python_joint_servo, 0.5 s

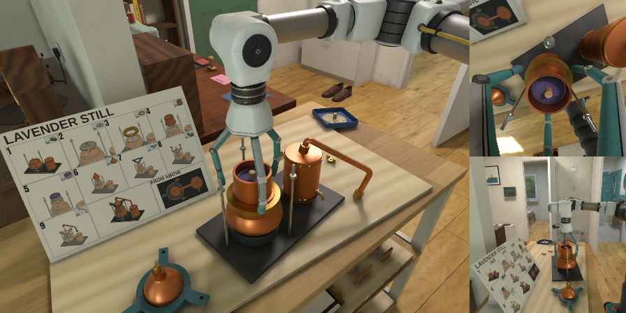R joints 103 26 -91 99 -84 91 42, 491 3 911, 1 0 -100, -86 -51 0, 119, tips 0 -66 200, 56 32 200, -58 34 200. Torso joints 264. Base. Camera 145 322 1329, 63 -51 -58, -66 -75 -7
arm.servo_j([1.798, 0.457, -1.580, 1.725, -1.474, 1.596, 0.735])
arm.gripper.move(0.119)
arm.move_thumb(0.000, -0.066, 0.200)
arm.move_index(0.056, 0.032, 0.200)
arm.move_middle(-0.058, 0.034, 0.200)
torso.move(0.264)
base.move(0.000, 0.000, 0.000)

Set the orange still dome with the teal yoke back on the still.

arm.servo_j([1.917, 0.350, -1.499, 1.598, -1.355, 1.717, 0.738])
arm.gripper.move(0.078)
arm.move_thumb(0.000, -0.044, 0.200)
arm.move_index(0.037, 0.021, 0.200)
arm.move_middle(-0.039, 0.023, 0.200)
